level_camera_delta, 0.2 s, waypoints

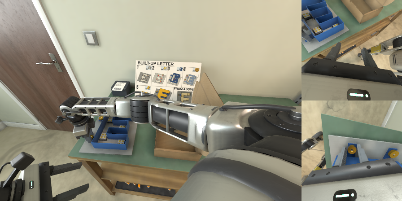R -303 497 320, -1 100 0, -30 0 96, 32. L -211 386 115, 59 65 48, 63 0 -78, 64. Base. Head -39 39. Camera 525, 0 63 78, 100 0 0

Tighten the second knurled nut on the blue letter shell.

R500500500500448500500 L500500500 B500500500
